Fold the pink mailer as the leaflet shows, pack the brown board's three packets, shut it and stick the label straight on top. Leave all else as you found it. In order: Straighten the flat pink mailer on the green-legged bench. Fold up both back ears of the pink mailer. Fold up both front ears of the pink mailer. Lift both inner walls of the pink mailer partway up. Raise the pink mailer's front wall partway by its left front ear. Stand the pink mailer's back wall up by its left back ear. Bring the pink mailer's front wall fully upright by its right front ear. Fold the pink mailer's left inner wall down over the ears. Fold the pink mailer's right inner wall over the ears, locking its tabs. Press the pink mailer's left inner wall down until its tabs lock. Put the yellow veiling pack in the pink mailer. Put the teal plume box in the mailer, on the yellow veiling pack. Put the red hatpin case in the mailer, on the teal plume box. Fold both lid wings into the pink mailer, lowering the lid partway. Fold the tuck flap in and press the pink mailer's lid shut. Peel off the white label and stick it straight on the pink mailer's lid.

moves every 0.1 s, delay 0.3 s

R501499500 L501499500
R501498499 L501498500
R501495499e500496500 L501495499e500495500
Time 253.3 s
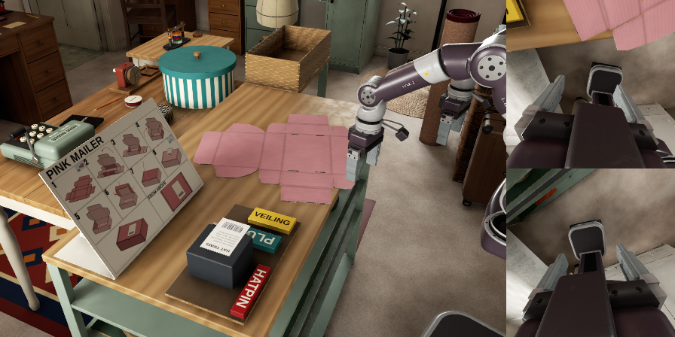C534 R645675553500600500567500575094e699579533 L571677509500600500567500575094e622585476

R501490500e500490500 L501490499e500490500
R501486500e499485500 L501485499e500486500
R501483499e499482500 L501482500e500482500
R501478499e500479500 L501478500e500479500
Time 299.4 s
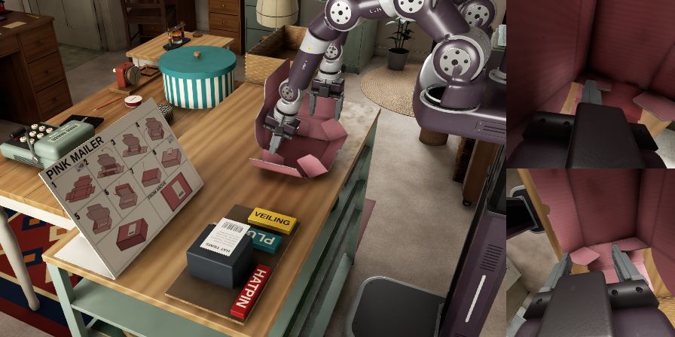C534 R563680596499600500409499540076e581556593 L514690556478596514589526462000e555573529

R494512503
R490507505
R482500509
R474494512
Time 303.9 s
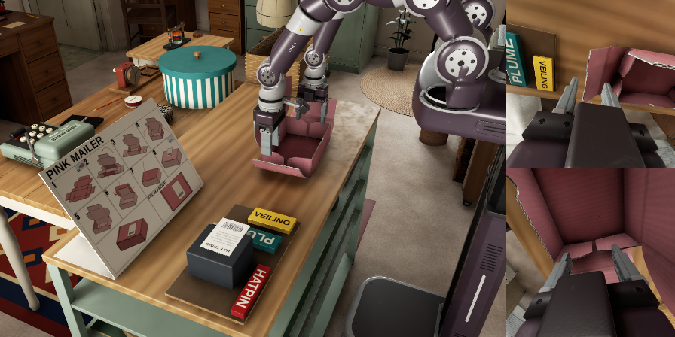C534 R548690607500600500408500540076e577569599 L509673526502600506539494592046e548561509

L504533509517499494500
L512531528515500495500
L513513531508500497500
L511494525503500499500
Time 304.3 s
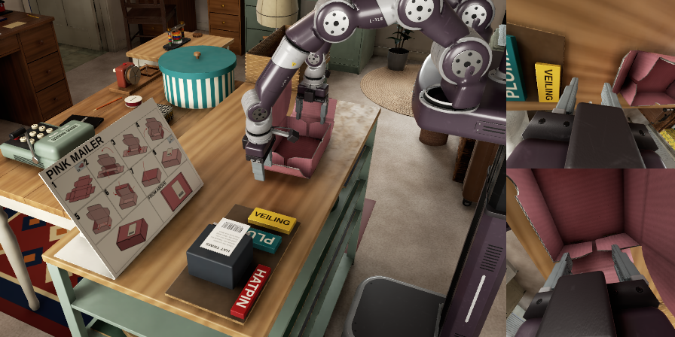C534 R548690607500600500408500540076e577569599 L506686516511595528535470589046e541577497

L510486521
L510486521
L511486522
L511488522
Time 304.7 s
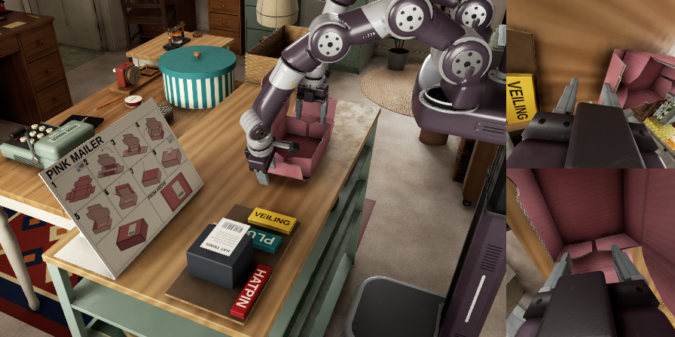C534 R548690607500600500408500540076e577569599 L510689526515591538534460585046e541578501

L510490521
L510494521
L510496521501500499500
L509496522
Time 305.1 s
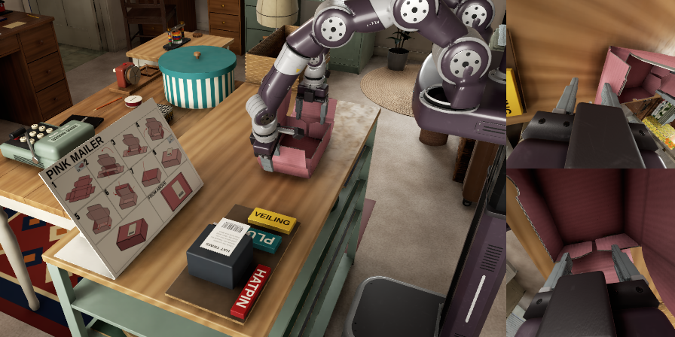C534 R548690607500600500408500540076e577569599 L513684535515592538534460585046e544573506

L509496522501500500500
L509498521501500500500
L509505519503500499500
L509513518504500498500
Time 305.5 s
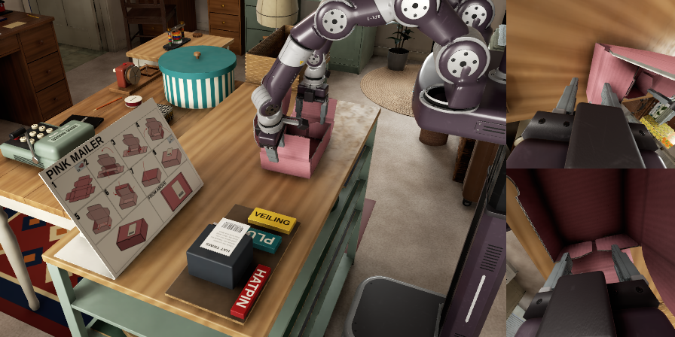C534 R548690607500600500408500540076e577569599 L517682544515591538534459585046e546571512

L507518514504500499500
L505520511
L505520510499501501500
L505519510495500502500
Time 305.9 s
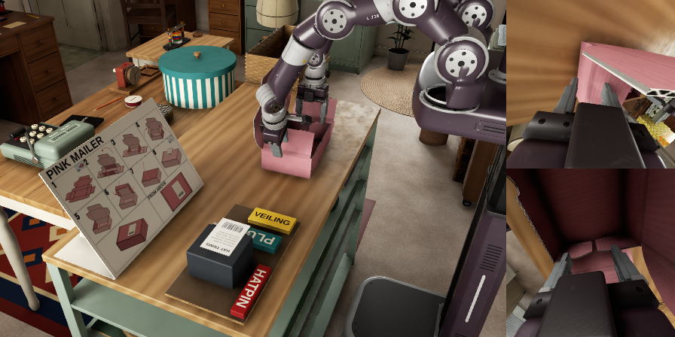C534 R548690607500600500409500540076e577569599 L520686552517589542533455583047e546576515

L504516507492500503500
L502513504490500504500
L501511502490500505500
L501509501490500506500
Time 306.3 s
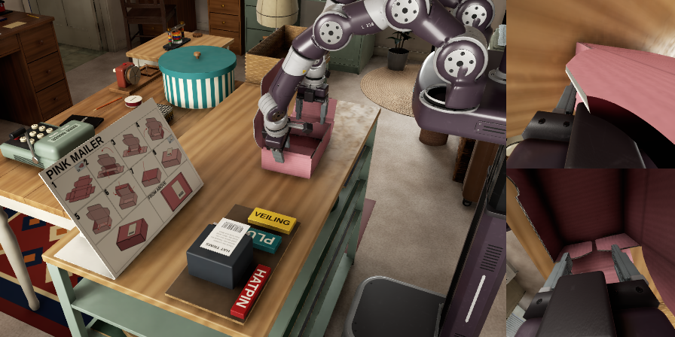C534 R548690607500600500408500540076e577569599 L522693555516590540533457584047e547581518

L501506501491499511500
L501503501492498516500
L502502500492498519500
L501502499492498520500
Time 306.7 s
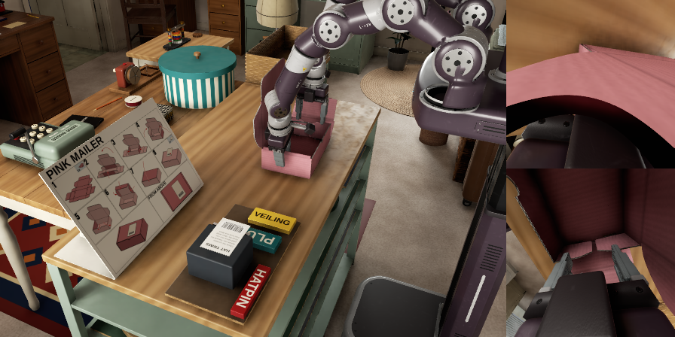C534 R548690607500600500409500540076e577569599 L522698556508596526536473589047e549581526

L500502498492496526500
Re500503500 L499502494492493533500e517504536
L498501489492491534497e520517535
Re499504500 L497500487494490531500e523526526
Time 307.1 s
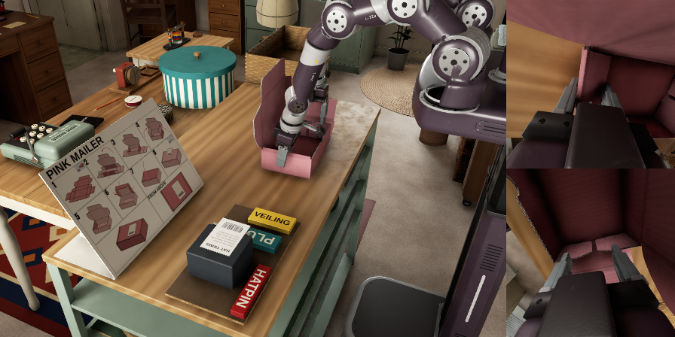C534 R548690607500600500409500540076e577569599 L522699556484597516538491592047e554578532

L498500490496493520500
hold
L500500498
L500500499500500501500
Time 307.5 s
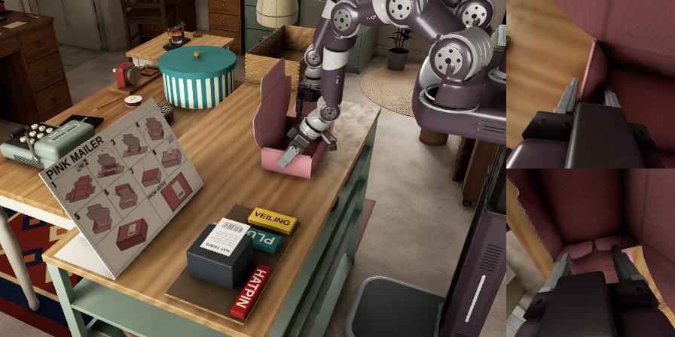C534 R548690607500600500409500540076e577569599 L521699552438578501523518596044e564585546

L500500499500500501503
hold
hold
L500500498500500500492
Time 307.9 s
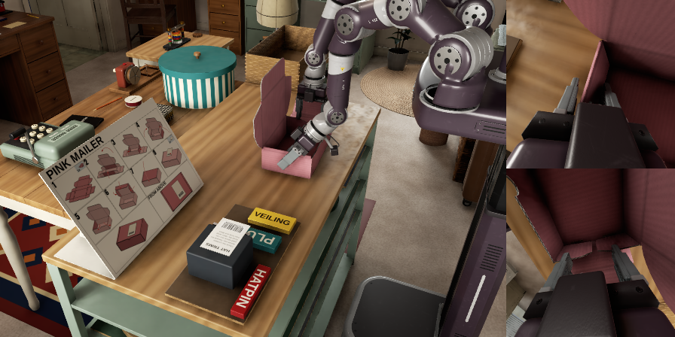C534 R548690607500600500409500541076e577569599 L521699552435576500522519596044e564586546

L499500496
L499499496
L499499495499500500492
hold
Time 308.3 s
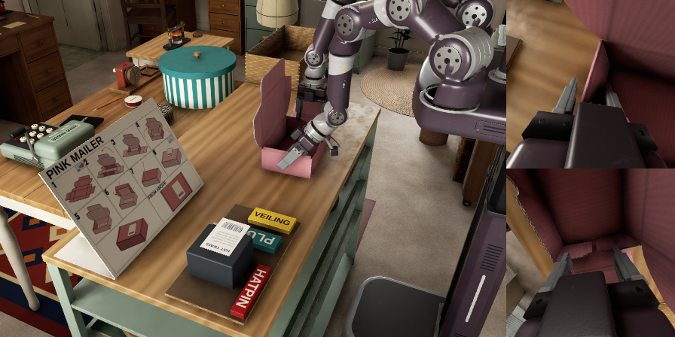C534 R548690607500600500409500541076e577569599 L520699552435576500522519596040e564586546

L499500496499499500492
hold
L499500498499499501492
hold
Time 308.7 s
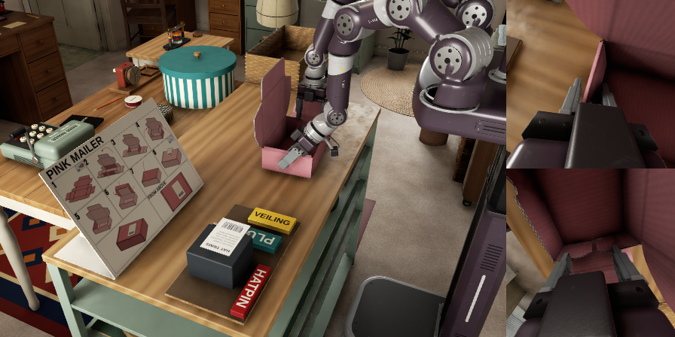C534 R548690607500600500409500541076e577569599 L520699551436576500523519596035e564585545

hold
L499499499498499501492
hold
hold
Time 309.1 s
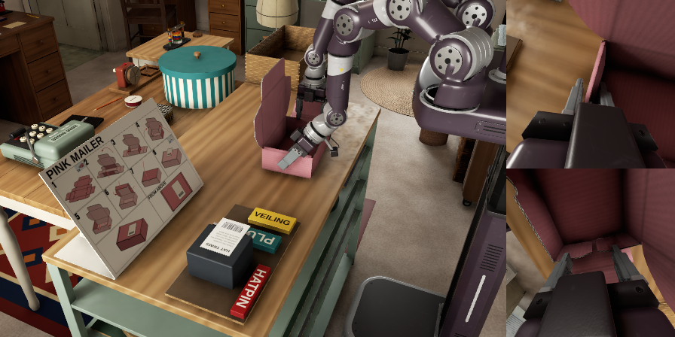C534 R548690607500600500409500541076e577569599 L520699551436577501523518596028e563585545

hold
L499500499498498501492
hold
hold
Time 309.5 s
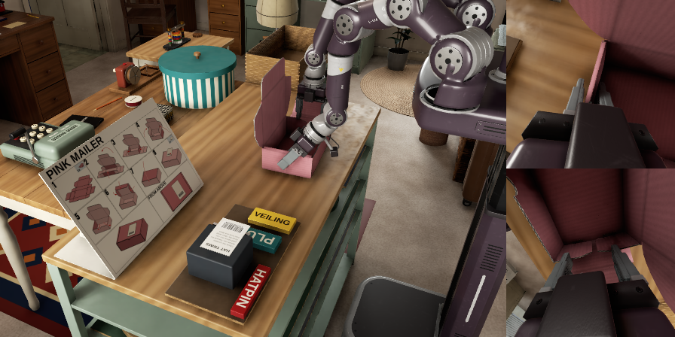C534 R548690607500600500409500540075e577569599 L520699551436577502524518595026e563585544

hold
L500500500498498502492
hold
hold
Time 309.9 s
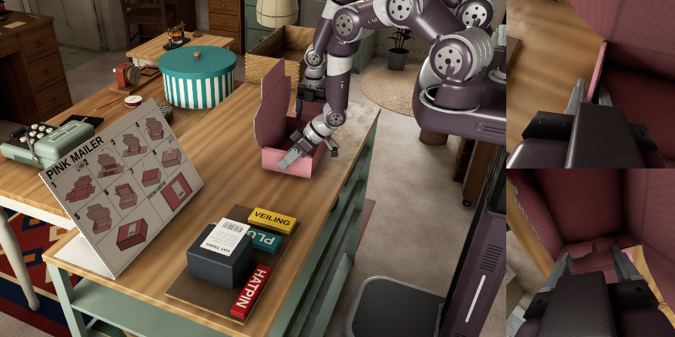C534 R548690607500600500409500540075e577569599 L520699550436577502524517595024e563585544

L499502501498497502508
L499505501
L500507501498498501508
L500511501498499501508
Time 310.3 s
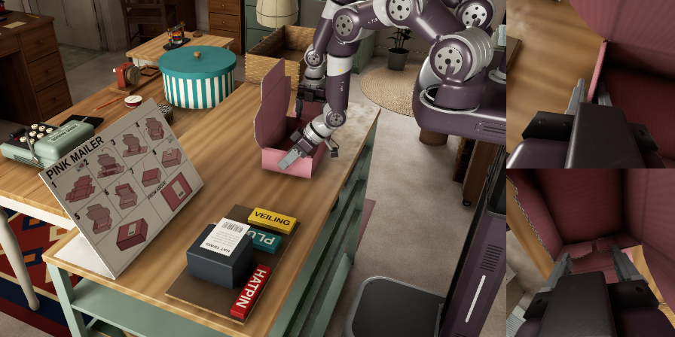C534 R548690607500600500408500540075e577569599 L520699550436577502525517595023e563585544

L500512501499499501508
L501512501499498502508
L500512501
R503501499 L500512501500499503508
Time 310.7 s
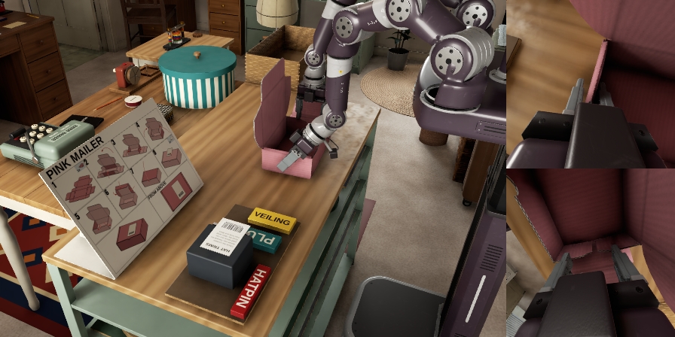C534 R548690607500600500408500540075e577569599 L520701550436577501524518595027e562587544

R506489498500501500500
R508475498500504501500
R505465502500517501500
R503466505499530500500
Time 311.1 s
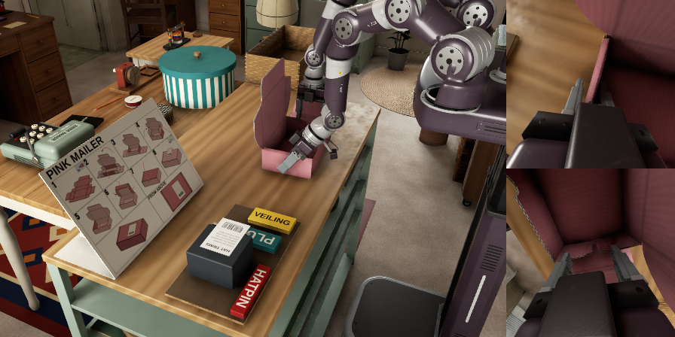C534 R549689607500600500408500540076e577567599 L520702550438579500524518595028e562588544

R500473509499536499500
R498481512499538499500
R499487517500539500500
R501491522500538500500
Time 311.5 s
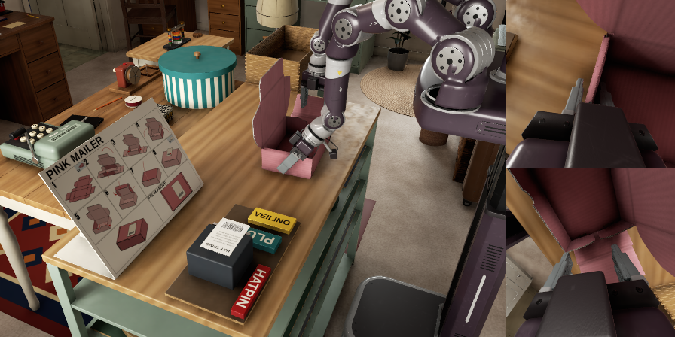C534 R551676608499600500425499566076e582555599 L520702550439579500524518595028e562588544

R503495527499538500500
R505498532499539500500
R506500534500538500500
R506500533500536500500
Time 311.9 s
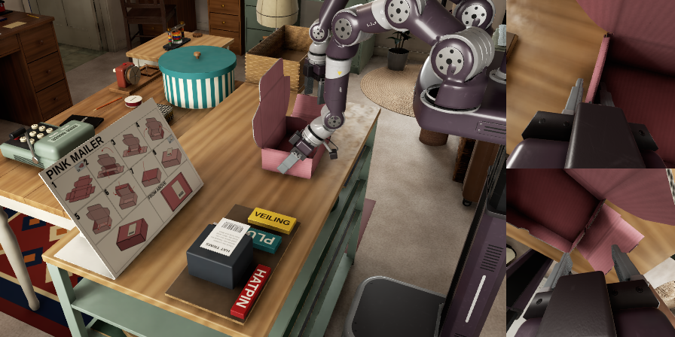C534 R551671614499600500466499594076e584553602 L520702550439579500524518595028e562588544

R505500525500527499500
R503500516500517499500
R501500508500508500500
R499500503500503500500
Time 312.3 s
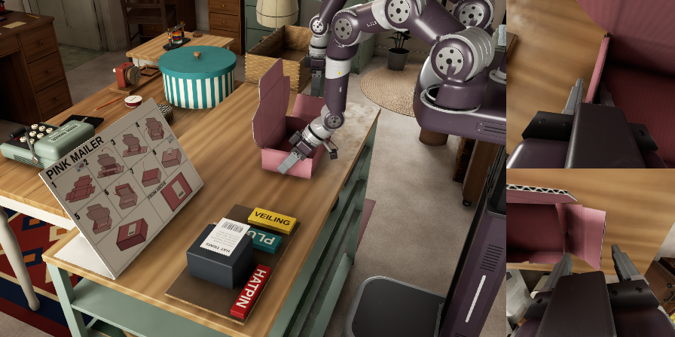C534 R554670629499600500527501596076e588555612 L520702550439579500524518595028e562588544

hold
hold
R500500500
hold
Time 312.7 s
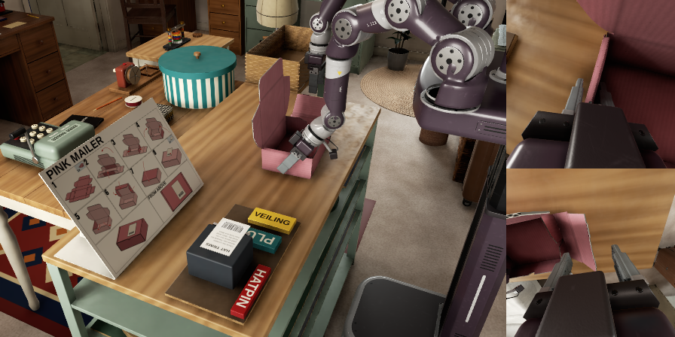C534 R554670632500600499538501593076e588555613 L520702550439579500524518595028e562588544

hold
hold
R499501501
R498501502
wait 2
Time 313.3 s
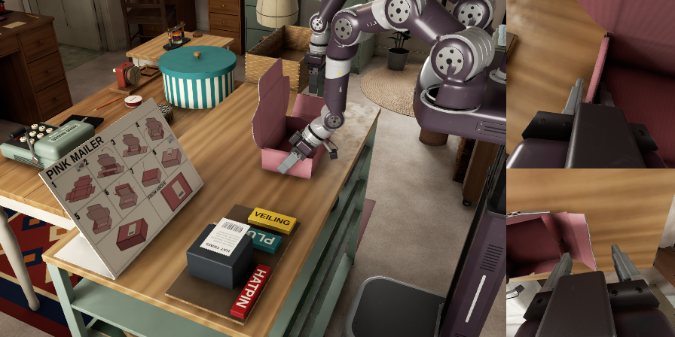C534 R554671632500600500537500593076e588555613 L520702550439579500524518595028e562588544

hold
R500500500 L499511501
L499513501
L499514501
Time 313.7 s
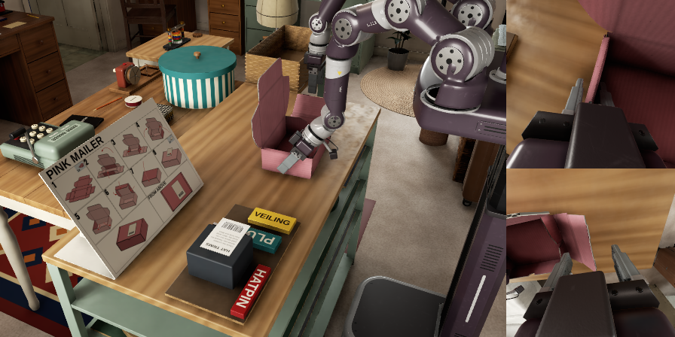C534 R554671632500600500537500593076e588555613 L520702550439579500524518595028e562588544

hold
R499501501 L499511501
L498509501
L498508501
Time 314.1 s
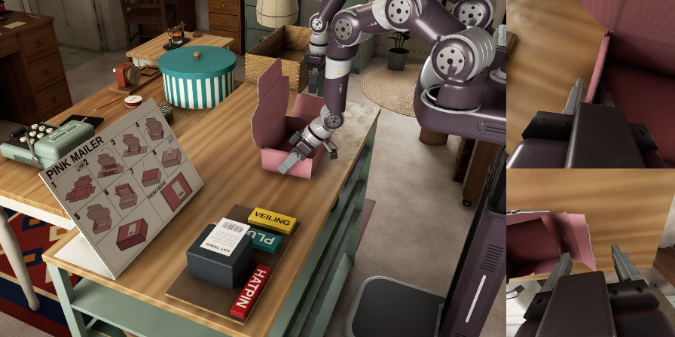C534 R554670632500600500537500593076e588555613 L520703550440580500524518595028e562588544

hold
hold
R502504510497500502470 L499505501500499506516
R505508520494499503500 L499503502
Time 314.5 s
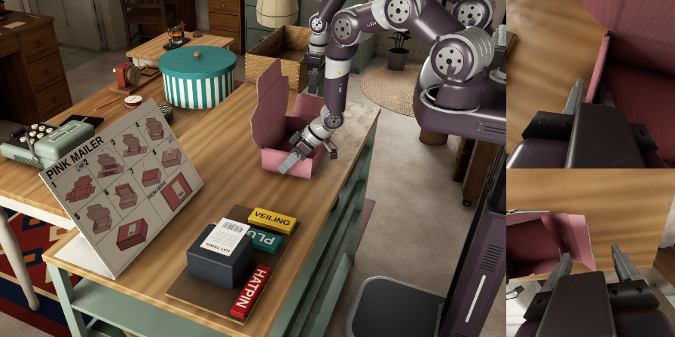C534 R554671632500600500537500593076e588555613 L520703550439579500524518595028e562588544

R508511530491499504500 L499503502
R509514533488499505500
R506522521484499506500
R500529503482499507500
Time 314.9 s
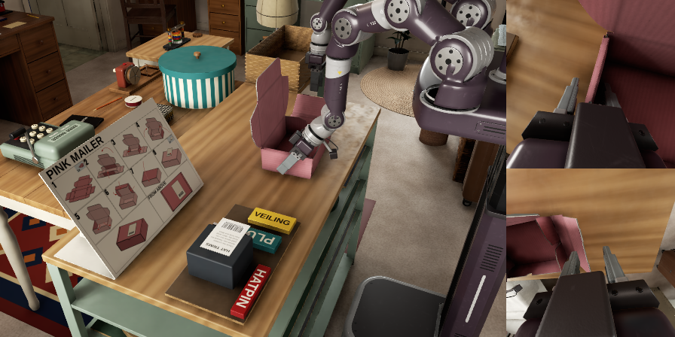C534 R555674639496600492536509593046e590559621 L520702550438579500524519595044e562587545

R493532486484499507500
R489529474488500506500
R490514473494500503500
R492497477498500501500
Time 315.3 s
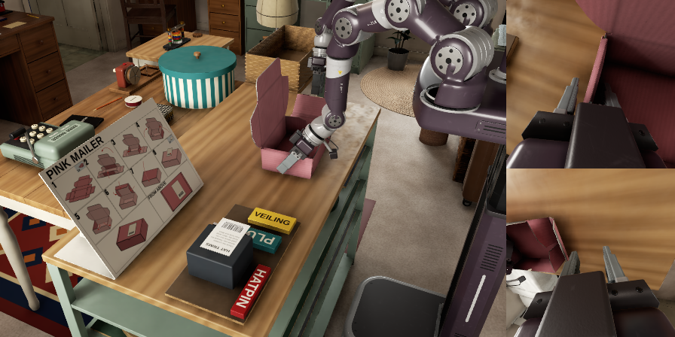C534 R556685642488594468533535588046e593576632 L520702551438578500524519595044e562587545

R494490479
R494489480
R494490479
R493491477
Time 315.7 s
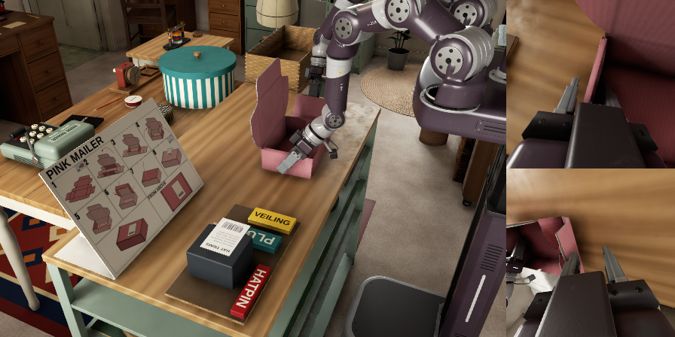C534 R552687634485591462532541586045e592578630 L520702551437578500524519595044e562587545

R491493475
R490495474499500500500
R490496472
R491498472498500501500
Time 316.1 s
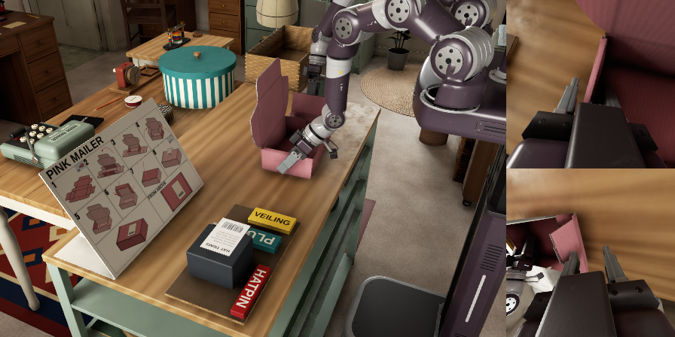C534 R549682625485592463532540586046e588571624 L520702551438578500524519595044e562587545

R491506474497500501500
R492514479496499501500
R495519485496499501500
R496520489498500501500
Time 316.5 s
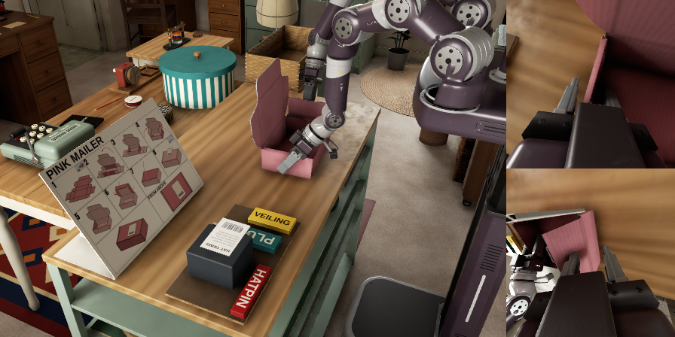C534 R545682614484591461532542585046e586570619 L520702551437578500524519595044e562587545

R497520490502500500500
R497520490505500498500
R498517492508500497500
R498514496510501497500
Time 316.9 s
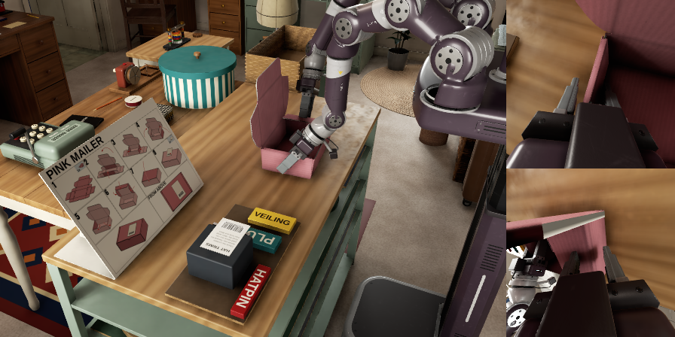C534 R543690608483589458531545584046e582578616 L520702551437578500524519595044e562588545

R499511498511501496500
R499510499511500497500
R499507499514501502500
R499504498517502507500
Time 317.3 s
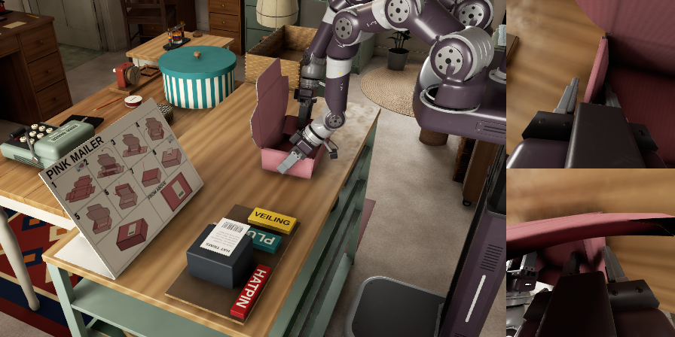C534 R542695606487594467533535587046e580580612 L520702551437578500523519595044e563588545

R500501499518502509500
R500500500518501509500
R501501502517502508500
R503502503515503508500
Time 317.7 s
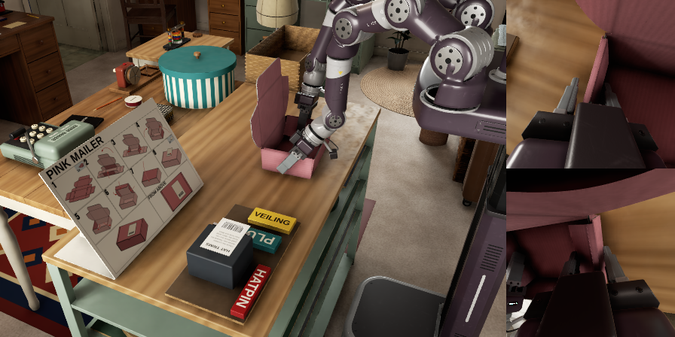C534 R541698605480598491534515593046e578578602 L520702551437578500523519595044e563588545

R504502503514504508500
R505502503513504508500
R505502504515504509500
R506503508519506513500
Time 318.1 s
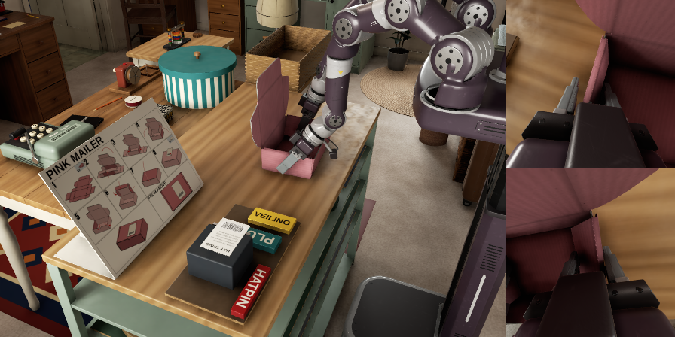C534 R541698607468594515537498593046e589581592 L520702551437578500523519595044e563588545

R506502509520508515500e515522480
R505501505512505510500e503513488
R502501501504501504500e499504496
hold
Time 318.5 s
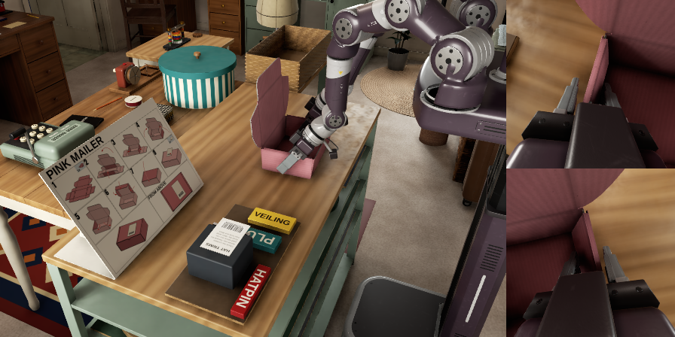C534 R543698610454579541547482587046e598590583 L520702551437578500523519595044e563588545

hold
R502501502500500499492
R502501503
R502500504500500500492
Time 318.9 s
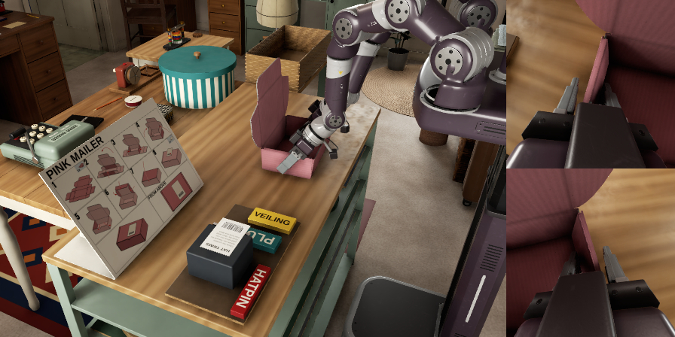C534 R543698610452576544548481585046e598591582 L520702551437578500523519595044e563588545

R502500504e497498503
R501500503500500500492
hold
R500499501501501499492
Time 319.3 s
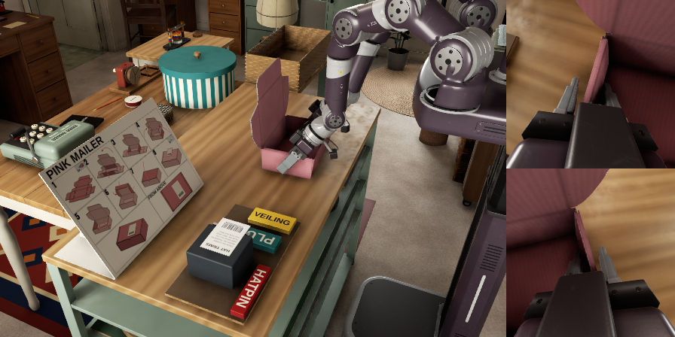C534 R544699611452576544548481586031e598591583 L520702551437578500523519595044e563588545

hold
hold
hold
R501500502501501499492
